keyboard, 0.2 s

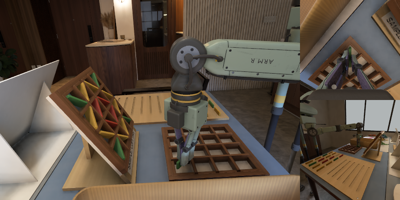R 69 301 362, 0 100 0, -72 0 69, 6. Base. Camera 354, -2 38 92, 100 5 0

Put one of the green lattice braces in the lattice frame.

> f4 l1 x6
